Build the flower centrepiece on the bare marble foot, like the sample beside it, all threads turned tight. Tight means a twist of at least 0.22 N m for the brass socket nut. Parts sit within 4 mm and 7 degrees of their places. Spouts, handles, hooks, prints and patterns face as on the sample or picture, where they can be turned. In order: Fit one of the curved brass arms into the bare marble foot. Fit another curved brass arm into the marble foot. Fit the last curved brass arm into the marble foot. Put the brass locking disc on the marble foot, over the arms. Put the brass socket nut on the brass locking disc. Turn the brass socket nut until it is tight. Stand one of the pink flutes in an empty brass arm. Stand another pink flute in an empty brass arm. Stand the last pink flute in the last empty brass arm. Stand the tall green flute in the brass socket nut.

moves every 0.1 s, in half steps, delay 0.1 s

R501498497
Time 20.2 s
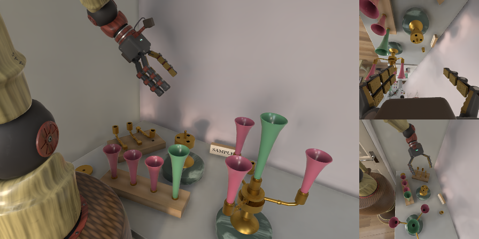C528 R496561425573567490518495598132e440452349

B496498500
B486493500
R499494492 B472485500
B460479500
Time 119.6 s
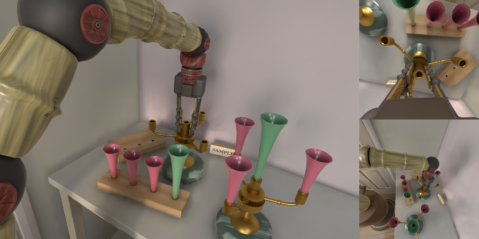C528 R511598423500600500403500524031e462510332

hold
hold
hold
R501498497
R503498497502498499500
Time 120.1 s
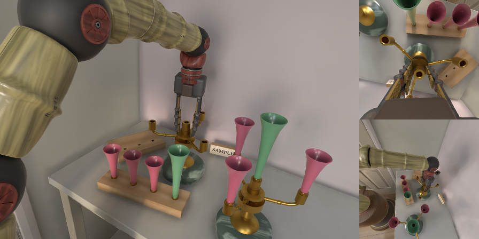C528 R511598423500600500403500524041e462510332

R503498497502464499500
R501496496500422500500
R501496496500398500500
R501496497503392501500
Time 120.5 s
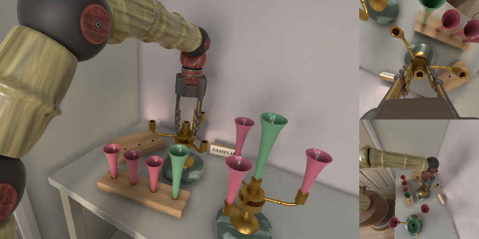C528 R512598423500600500403500477041e462510332

R501496497503390501500
R501496497502390499500
R499498498500390500500
R499498496500390500500
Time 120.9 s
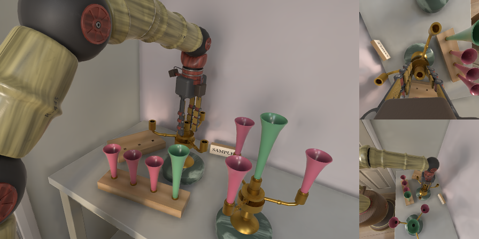C528 R512598423499600501440500420041e462510332

R501498497502390499500
R501496497502392499500
R501496496500392500500
R501496496500394500500
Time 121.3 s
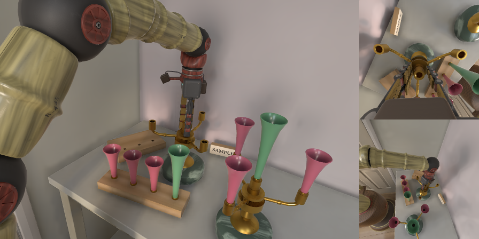C528 R512598423500600500516500401041e462510332

R501496497501426502500
R501496497501468502500
hold
hold
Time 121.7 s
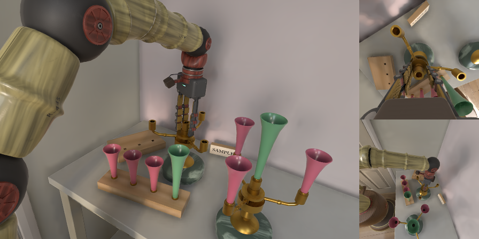C528 R512598423499600500556500417041e463511333

R499496498502502499483
hold
R499496496500500500500
R501498496
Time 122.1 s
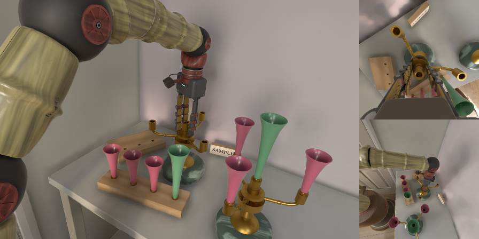C528 R512598423499600500556501417040e462510332

R501498497
hold
hold
hold
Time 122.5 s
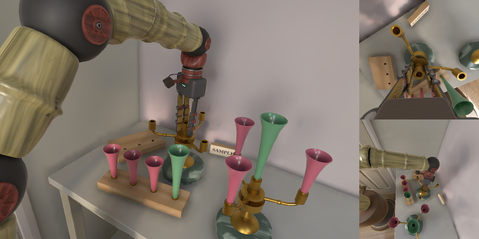C528 R511598423499600500556501417031e463511333

R501498497500504500504
R501498497500538500500
R501498497500580500500
R501496497500488500500
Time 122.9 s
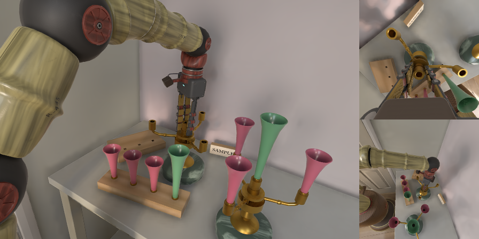C528 R511598423499600500540501408032e463511333

R501496497
hold
hold
hold
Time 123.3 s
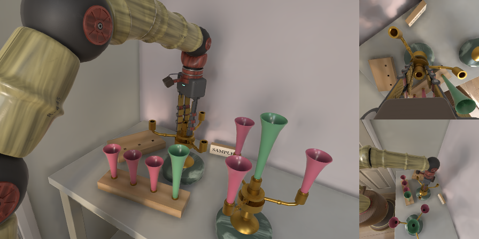C528 R512598423499600500551500414031e463511333

R501496496500520500500
R501496496500542500500
R501496497500552500500
R501496497500550500500
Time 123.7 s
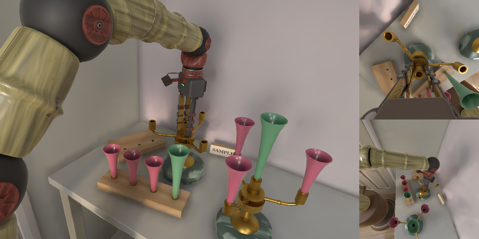C528 R511598423499600500535500406032e463511333

R501496497499542498500
R501496497499532498500
R501496496500522500500
R501496497500512500500
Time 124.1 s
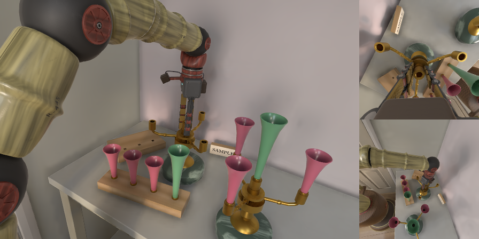C528 R511598423499600500508500400031e462511333

hold
R501496497500502500500
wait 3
R501496497500502500490
hold
hold
R501496497500512500500
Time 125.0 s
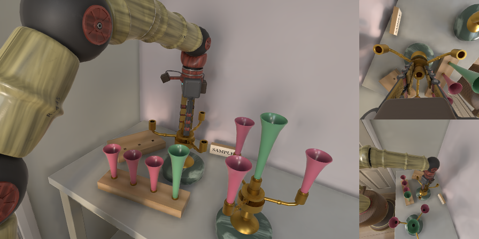C528 R511598423499600500505500400031e463511333

R501496497500522500500
R501496497500520500500
R501496497502512499500
hold
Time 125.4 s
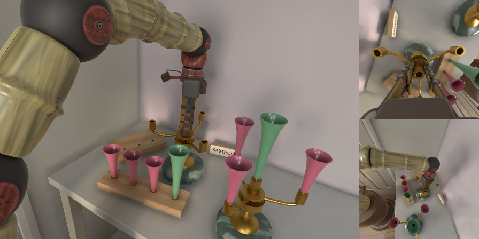C528 R511598423499600500496500400031e463511333

R501496497500504500500
hold
hold
R501496497500502500513
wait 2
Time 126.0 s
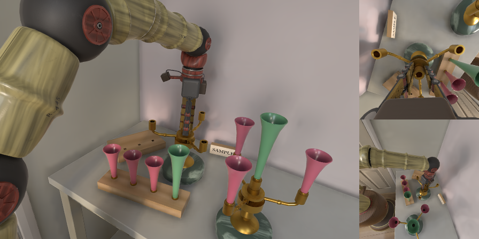C528 R511598423499600500494500400031e463511333

hold
hold
R499498496
hold
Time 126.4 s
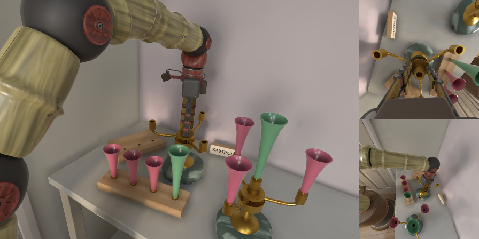C528 R512598423499600500493500400044e463511333

hold
hold
R501470497
R499442496502500499503
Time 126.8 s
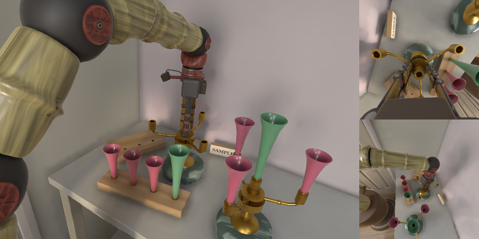C528 R511598423499600500493500400044e463511333

R484422489503496497500
R463428476504488494500
R435452462508480491500
R414480450510476491503
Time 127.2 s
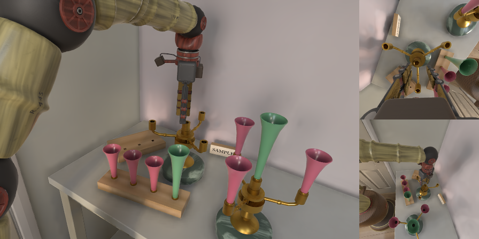C528 R504583419503600504501504400045e455504323

R404494445511474488500
R406496445510474486500
R406496445510472486500
R407496447508472487500
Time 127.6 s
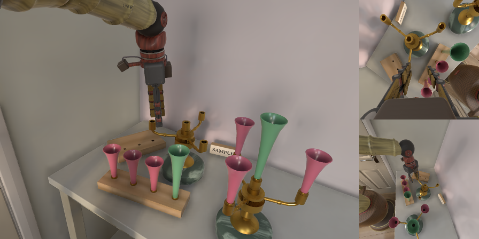C528 R486583409511599511518509402047e445499307

R404496445508474487500
R404496445508474487500
R404500445508472485500
R407506447505472484500
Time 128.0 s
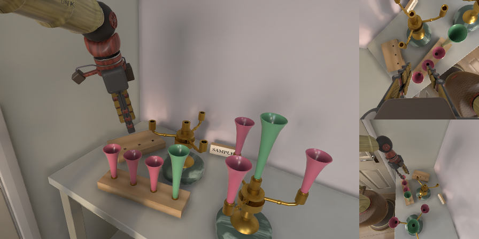C528 R465583398519596521539512409047e436497286

R414520450504470482500
R425536457506470481500
R440558465504470480500
R458576474503470478500
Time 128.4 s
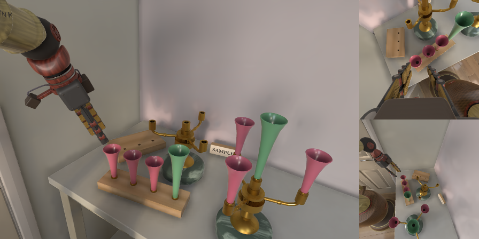C528 R448589389528591530559509420047e437498269

R479594486504472480500
R494602494504476480500
R508598504503480482500
R515584512502484487500
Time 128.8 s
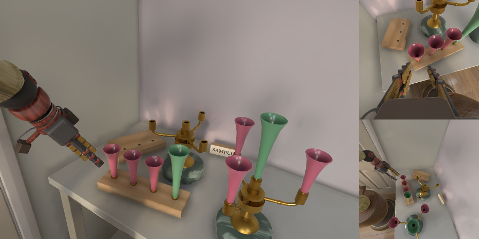C528 R444610387536585539574499433047e439501270

R520558517502490493500
R521532518501496497500
R513510513
R505500503500500500500
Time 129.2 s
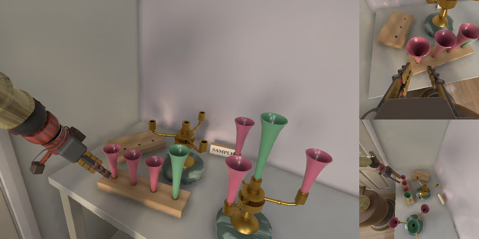C528 R447621391538583541578496437047e437503279

R501496497
hold
hold
hold
R502496499
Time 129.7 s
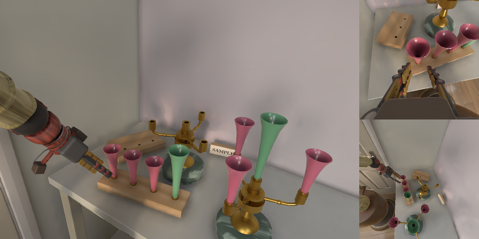C528 R447621391538583541578496437047e437503280

hold
hold
hold
R510504511
R519512525
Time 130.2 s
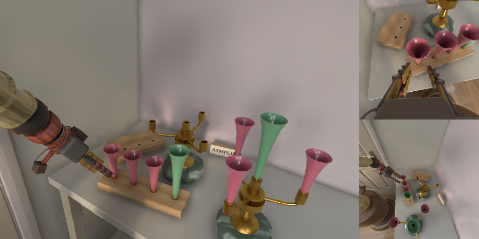C528 R447621392538583541578496437047e437503280

R525518532
R526518529
R523514524
R519510519
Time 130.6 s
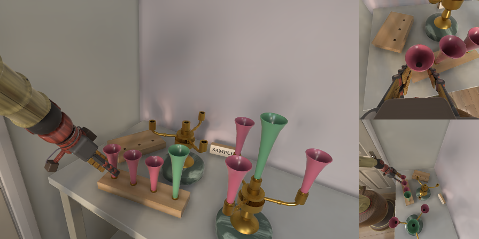C528 R452625398538583541578495437047e435504288

R511504509
R504500501
hold
hold
